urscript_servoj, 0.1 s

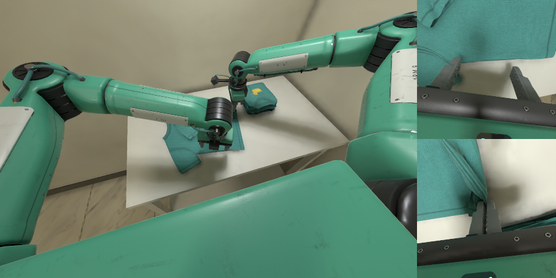R joints 107 48 -121 104 -84 70 -25, 579 -279 43, 1 -1 -100, 97 -23 1, 3. L joints 93 0 -100 111 -102 82 -92, 400 -128 55, 18 -4 -98, -42 -91 -4, 81. Torso joints 530. Camera 124 -23 530, 54 -16 -82, -29 -96 0
servoj([1.8606, 0.8360, -2.1103, 1.8121, -1.4672, 1.2202, -0.4278]) # right
rq_move(247) # right
servoj([1.6214, -0.0019, -1.7415, 1.9371, -1.7731, 1.4239, -1.6092]) # left
rq_move(66) # left
set_torso([0.530])

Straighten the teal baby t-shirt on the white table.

rq_move(252) # right
servoj([1.6402, 0.0486, -1.7261, 1.9854, -1.7204, 1.4249, -1.7620]) # left
rq_move(80) # left
